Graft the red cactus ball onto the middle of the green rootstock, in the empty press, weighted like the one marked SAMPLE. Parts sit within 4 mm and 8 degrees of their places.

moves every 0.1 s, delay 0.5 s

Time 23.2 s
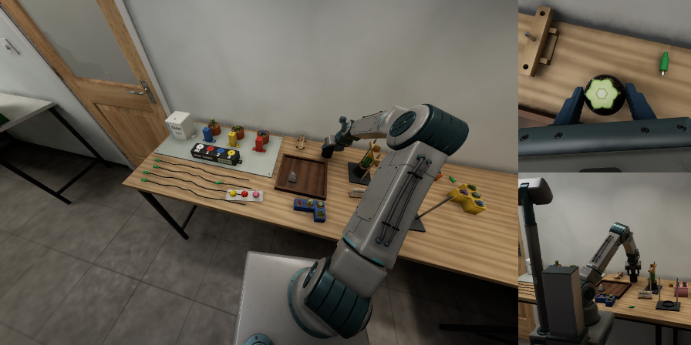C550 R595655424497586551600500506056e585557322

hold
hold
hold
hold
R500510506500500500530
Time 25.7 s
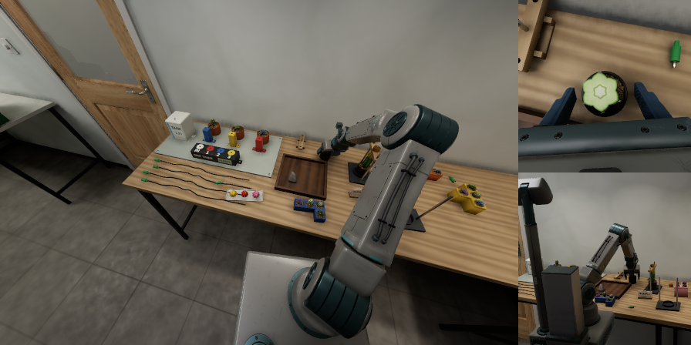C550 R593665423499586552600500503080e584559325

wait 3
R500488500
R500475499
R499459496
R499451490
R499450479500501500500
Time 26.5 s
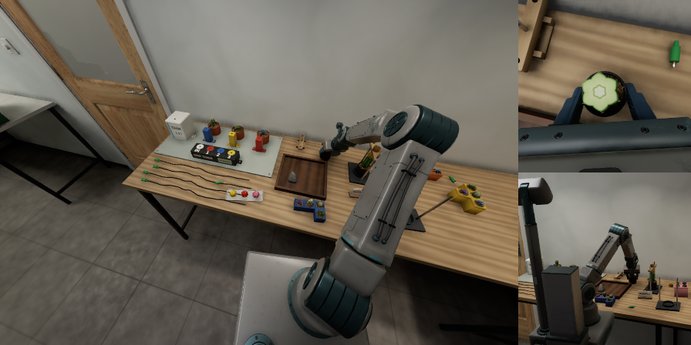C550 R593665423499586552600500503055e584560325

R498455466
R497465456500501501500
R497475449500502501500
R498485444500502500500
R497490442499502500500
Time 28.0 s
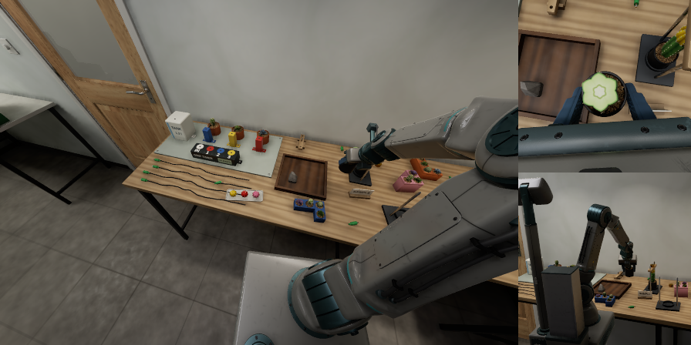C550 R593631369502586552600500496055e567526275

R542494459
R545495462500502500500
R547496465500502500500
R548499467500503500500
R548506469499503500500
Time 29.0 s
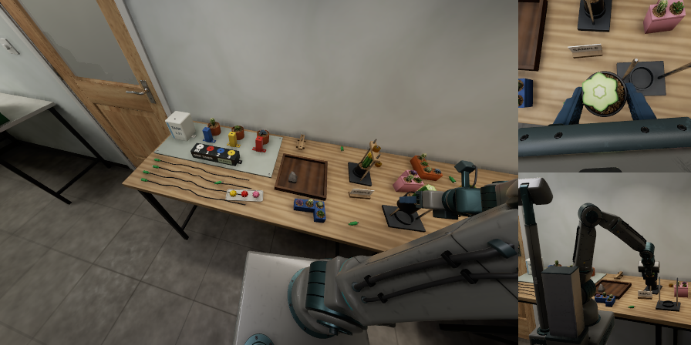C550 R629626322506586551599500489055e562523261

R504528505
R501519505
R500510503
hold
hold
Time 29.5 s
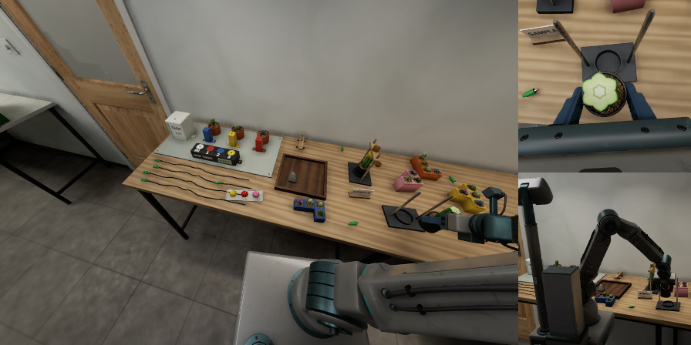C550 R648640313507586551599501485055e585532253

hold
R501504510
R503510520
R504513527
R504511528
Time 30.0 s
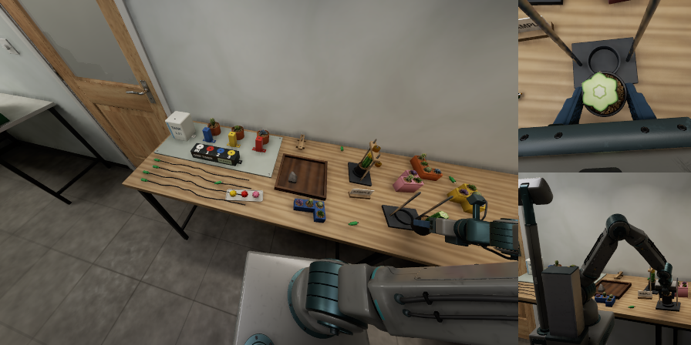C550 R649650314508586551599500484055e593536252

R504509527
R503509524
R503511516
R501512508
R500512502
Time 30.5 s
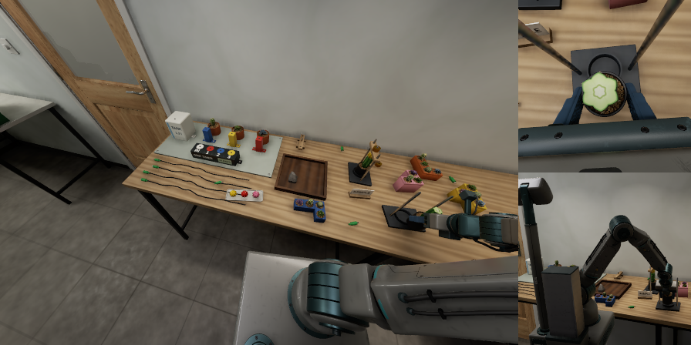C550 R650653321508586551599500484055e597539255

R499511501
R500507500
hold
hold
R500500500500500500510
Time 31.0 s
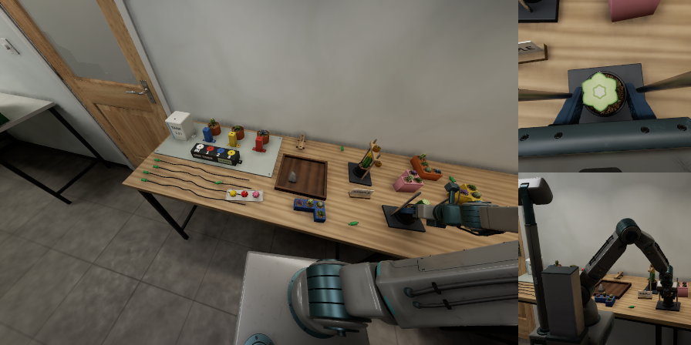C550 R652659331508586551599500484055e604544261

R500500500500500500505
hold
hold
hold
hold
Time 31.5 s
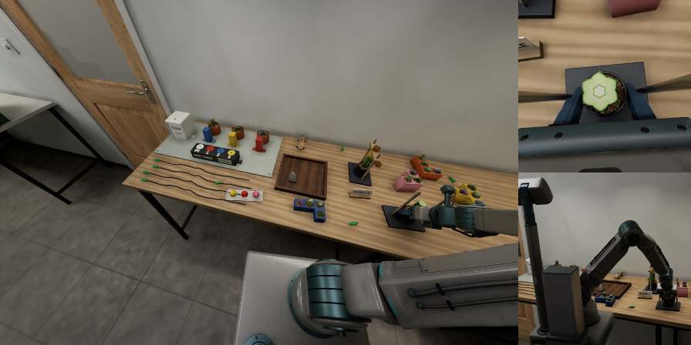C550 R652662332508586551599500484055e606546261

R498497490
R496492478
R494483467
R492475464
R480472474499499500500
R467473488499498500483
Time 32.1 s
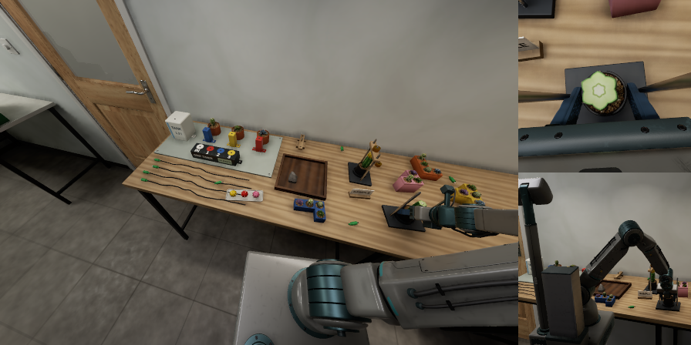C550 R652662332508586551599500484060e606546261

R455482503499498501500
R448492509498497501500
R446497514498496501500
R447498519498495500500
R453496527498495500500
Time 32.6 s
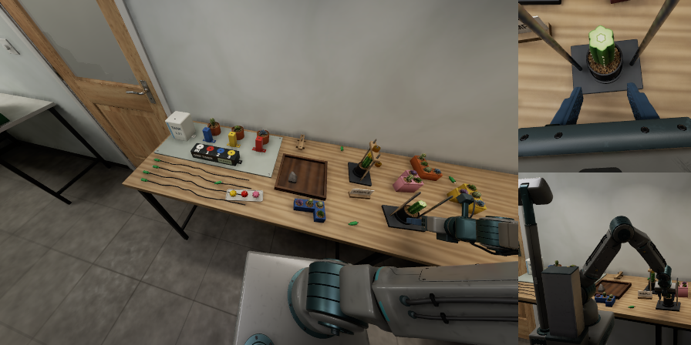C550 R647653318508586551599500484060e595538252

R458493534497495501500
R460491538497496501500
R460492538498496500500
R458493536498496500500
R457493534498496501500
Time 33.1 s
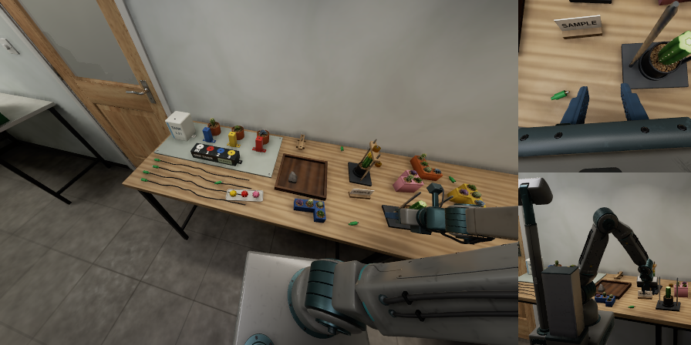C550 R621647323505587548599500490043e578528256

R454494532499496500500
R453496529499497500500
R451497525499497500500
R449498523498497500500
R447500519498497500500
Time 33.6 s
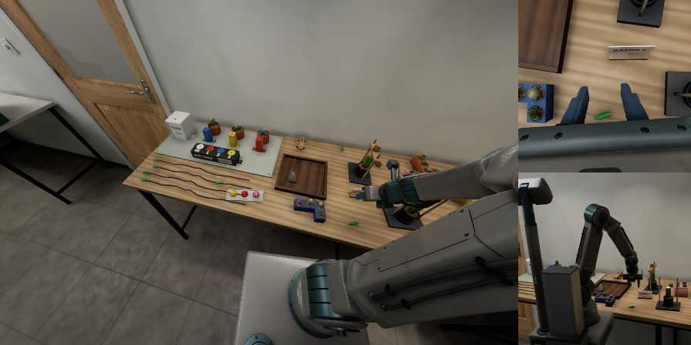C550 R600644341501590545600500497043e566525267

R447501517499497500500
R446503512499497501500
R444504509499497501500
R444505506498497500500
R444506502498497500500
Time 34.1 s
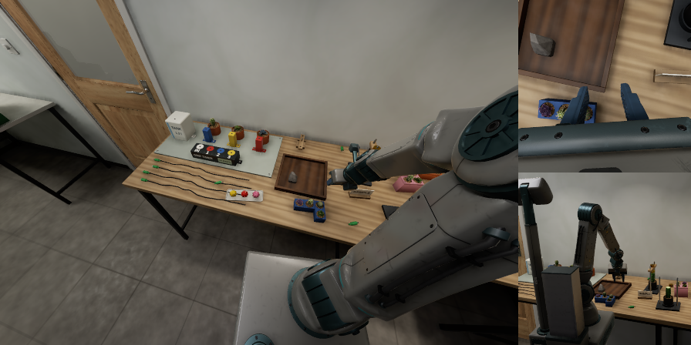C550 R575642355499591542600499503043e557523274

R444507498498497500500
R444509494498497500500
R444510491498497500500
R445512488498497500500
R447512484498496500500
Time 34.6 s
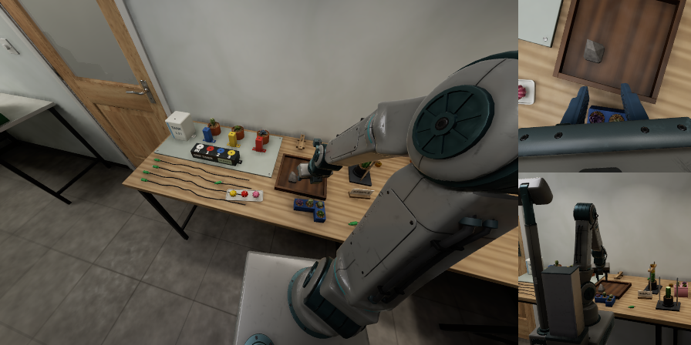C550 R546643362497592540600500509043e549523280

R448513482498496500500
R449513486498496500500
R450511493498496500500
R456510501498497500500
R465508506498497500500e486510520
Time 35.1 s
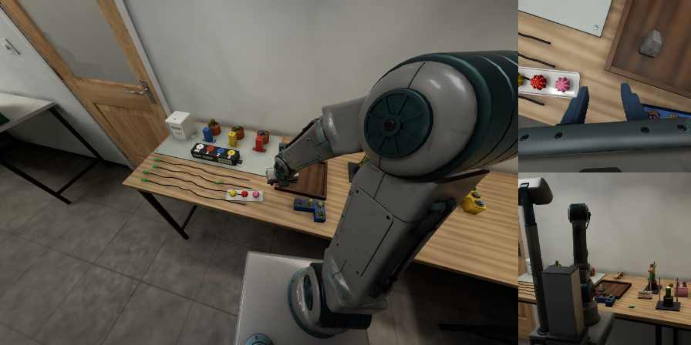C550 R518648358495593536599499514043e539525285

R476508507e490509518
R486508506
R493506502500499500500
R498502501
hold
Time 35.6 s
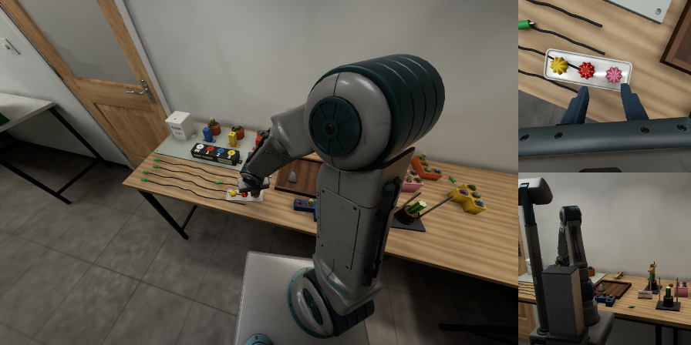C550 R492654353494594533598499521043e527528292

hold
R500509503500500501500
R500519507
R499526510
R499525510
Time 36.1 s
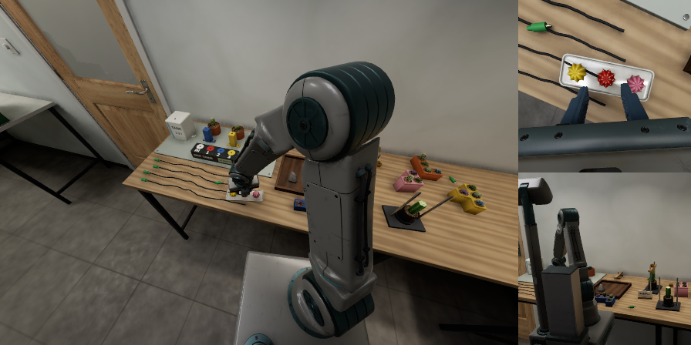C550 R485657356493595531597499523043e523531298

R499520507
R499514505
R499508503501500500500
hold
hold
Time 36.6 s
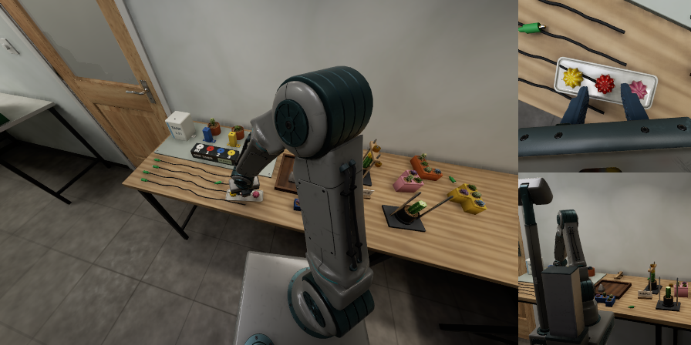C550 R485663358492595531597500523043e519534302

R501500500
R500500500500500500497
hold
R500500500500500500497
hold
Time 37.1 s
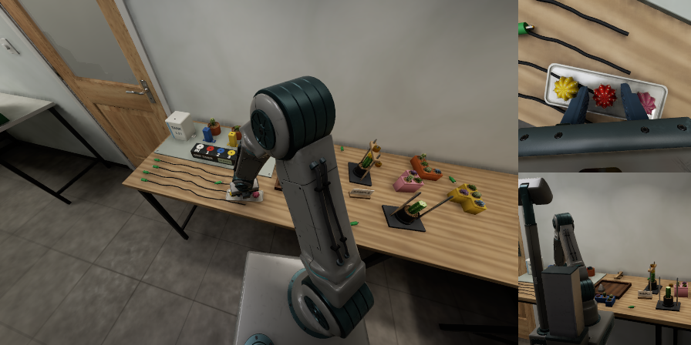C550 R484670361492595532597500524043e512538306

R500500500500500500497
hold
R500500500500500500497
hold
R500500500500500500497
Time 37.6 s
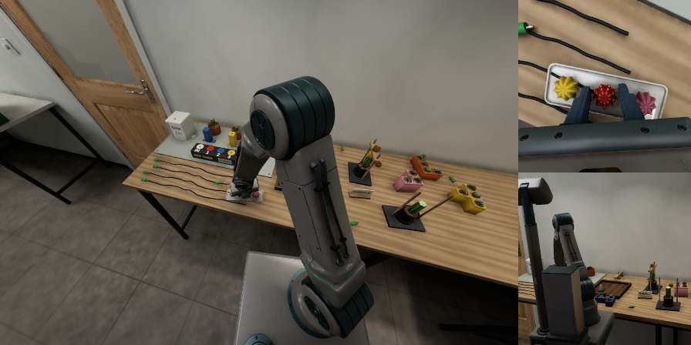C550 R484670361492594532597500523037e512538306

hold
hold
hold
R501488500
R501475500
R504461499500501501500
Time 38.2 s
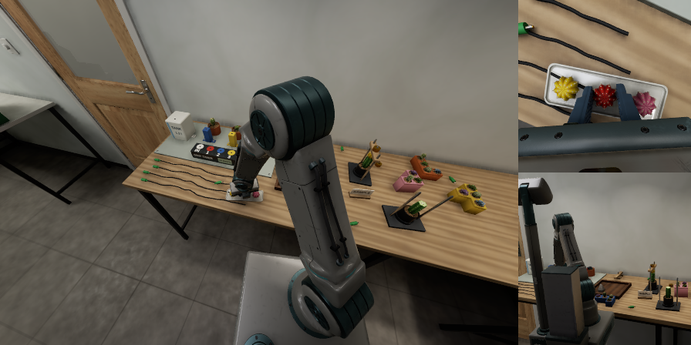C550 R484670361492594532597500523030e512538306

R507453498500502501500
R518450497500504500500
R529453495500506500500
R540462493499509500500
R547470492499511500500
R552478492500513500500
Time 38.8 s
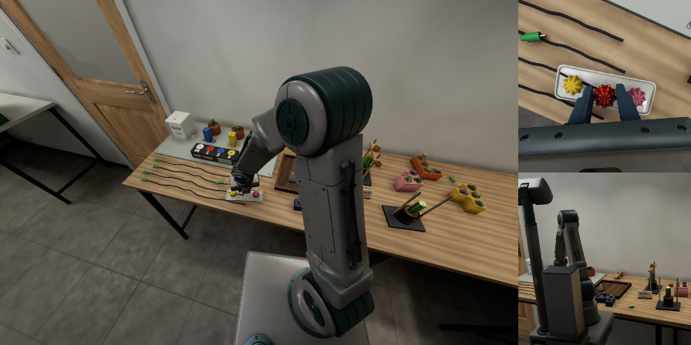C550 R485659360492594532597501522030e521534303

R555484492500513500500
R557488492500514499500
R557489492500514499500
R557489493500514500500
R557489493499513500500
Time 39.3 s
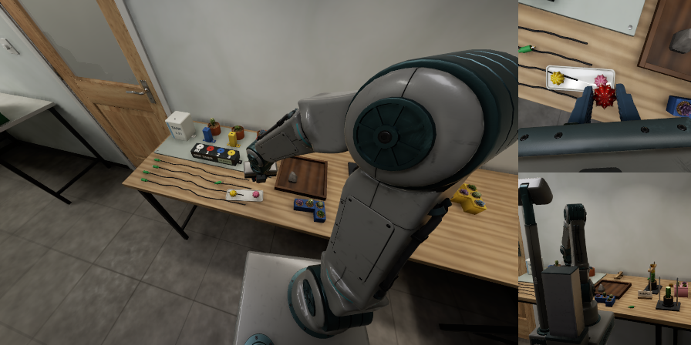C550 R504638357497594533600501508030e536524283

R557490493499513499500
R557490492500513499500
R557491491500513500500
R557492489500513500500
R557493488500514499500
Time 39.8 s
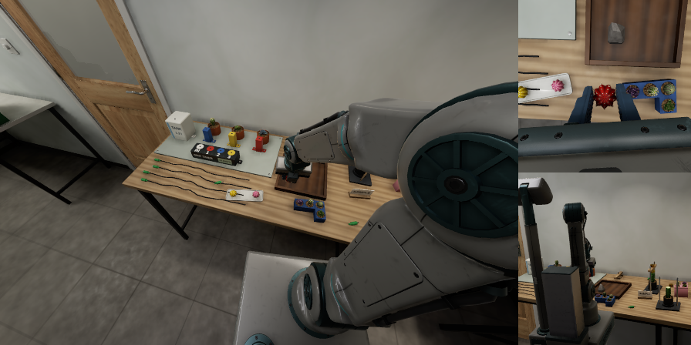C550 R533632353504594533599501483030e540522267

R557493486500514499500
R557493486500513499500
R557493487500513500500
R556493488500514500500
R557493488500514499500
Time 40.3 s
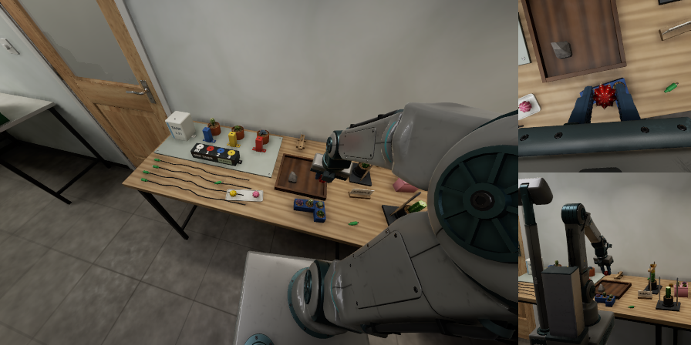C550 R563627348512595530592501461030e542521260

R557492489500514499500
R557492489499513500500
R557492489499513500500
R557492489500513499500
R557493489500514499500
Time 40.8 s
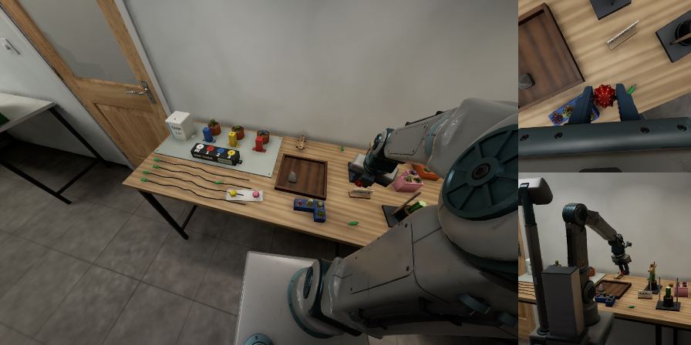C550 R592623341519595526580501440030e544521261

R557497489500514499500
R555504490500513500500
R551511490500512500500
R540519492500511499500
R527525495500510499500
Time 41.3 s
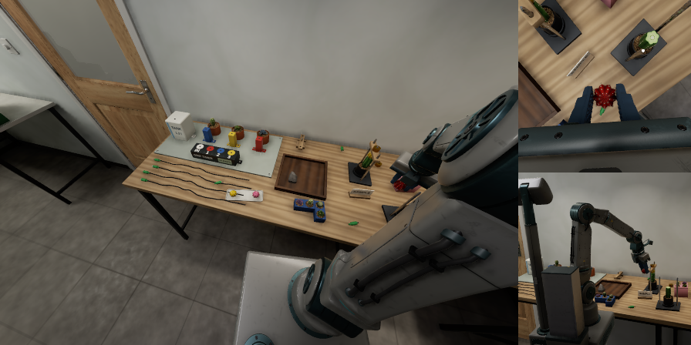C550 R622619335525595521563501423030e550522269

R513523497500507499500
R505517499500505500500
R500509500
R499504500
hold
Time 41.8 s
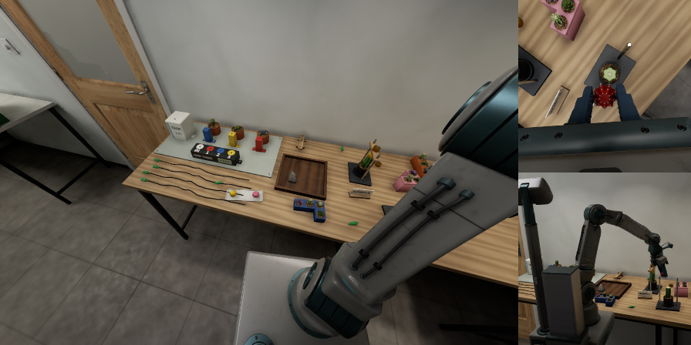C550 R647624330529595515545500411030e562526283

R500500500
R501501501
R505507502
R508514504
R508517504
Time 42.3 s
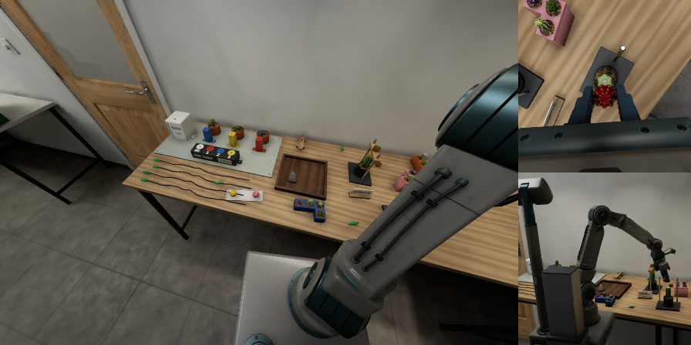C550 R649631330529595513539500408030e566528288

R505515502
R502512501
R501511500
hold
R500502500
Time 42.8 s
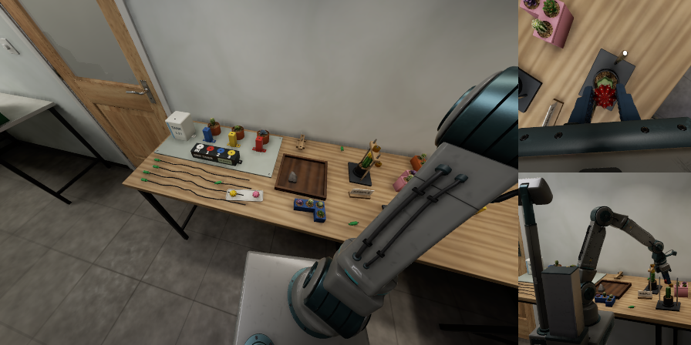C550 R651635331529595513539500408030e569530290

hold
hold
R500500500500500500512
hold
hold
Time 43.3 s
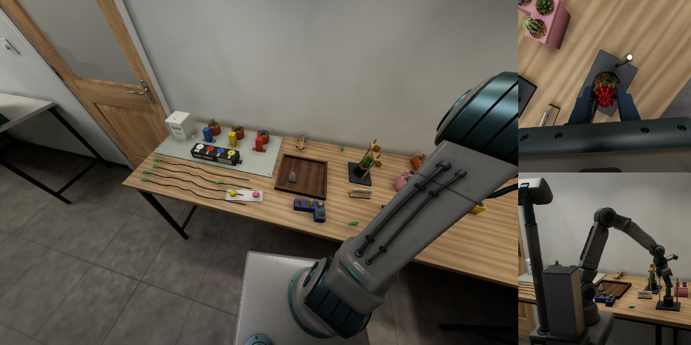C550 R653640331529595513539500408030e572532293

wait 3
R500489500
R500476500
R498462502
R494457507500499500500
R483465521500498499500
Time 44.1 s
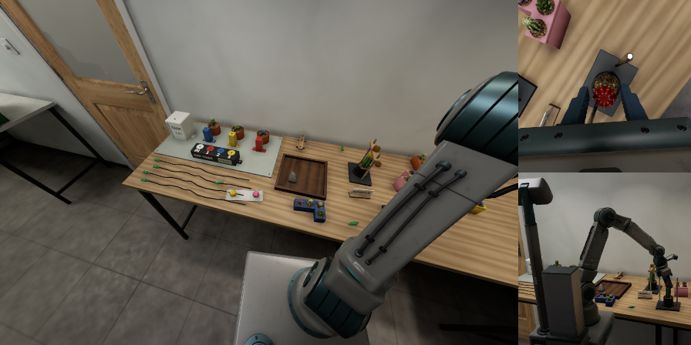C550 R652640331529595513539500408042e572532293

R472479533500496499500
R465492542500494499500
R464500544500492499500
R463506544501491499500
R463508543501490499500
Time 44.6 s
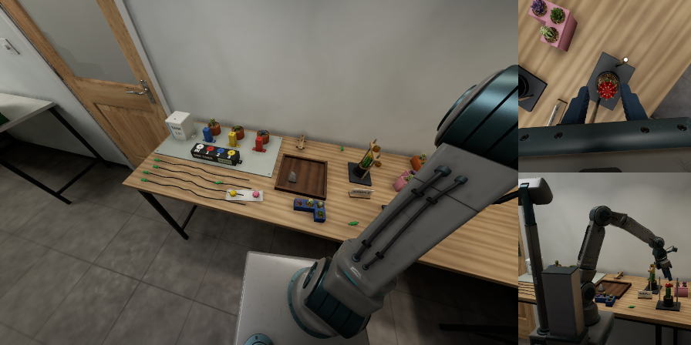C550 R651626333530595513540500408042e566529288

R463509543501490500500
R464509543501490500500
R464509543501489499500
R464509543501489499500
R463509543501490499500
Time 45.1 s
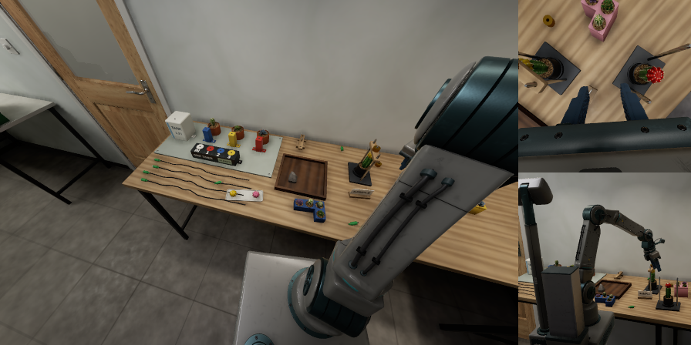C550 R635622353530594517550500413042e559527290

R464509543501490499500
R463509543501490499500
R464509543501490499500
R464509543501490499500
R463509543501490500500
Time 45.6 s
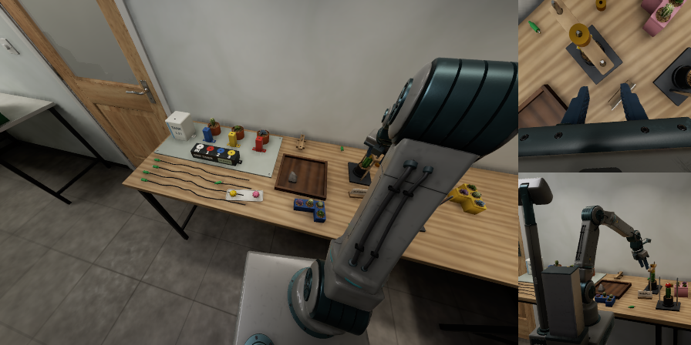C550 R616626375527593523565500424042e556530298

R463509543502490500500e497514523
R464509543502490499500
R464509542502490499500
R463511543501490500500
R464513543501490500500
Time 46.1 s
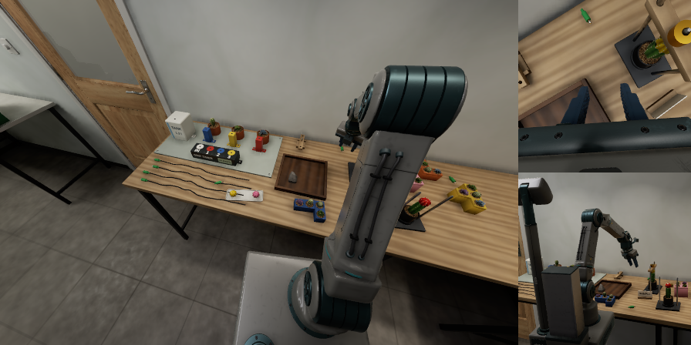C550 R597631398524593529578499437042e552535310

R467517542501490499500
R470522540502490499500
R474527536502490500500
R482530528502491500500
R490529520501493500500
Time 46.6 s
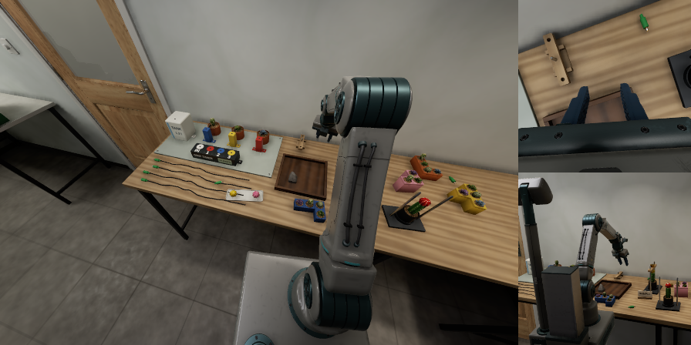C550 R578636420519592535588500452042e549544323

R496523512501495500500
R499516507501497500500
R500509503
hold
hold
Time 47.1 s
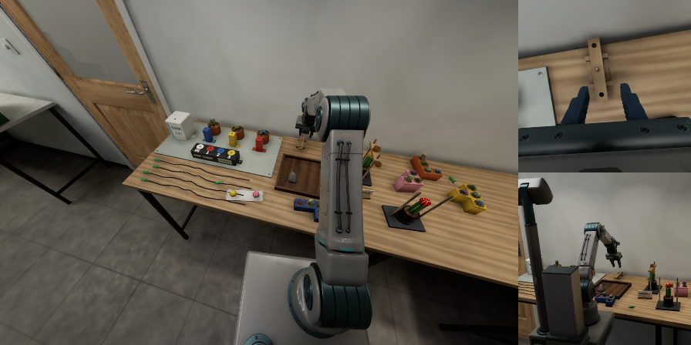C550 R563648439514591540595500468042e547559337

hold
R502508504
R504517509500499500500
R505525513
R504525513
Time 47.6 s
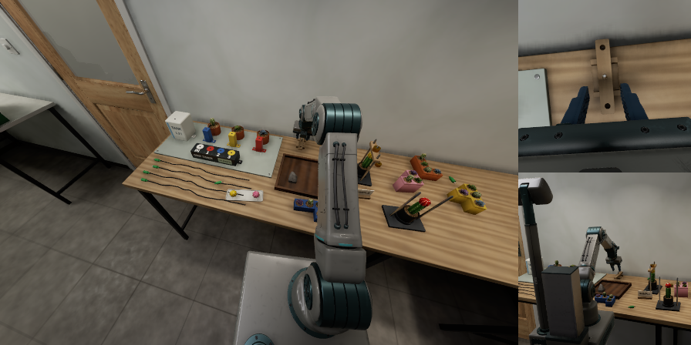C550 R562656443512591541596500472042e548564341

R503520509
R502513506
R502507503
hold
R500501501
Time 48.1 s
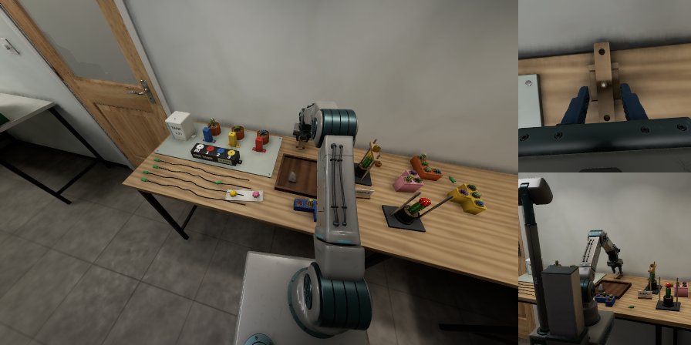C550 R563663447511591541596500473042e549570344

R500499500500500500476
R500500500
hold
hold
hold
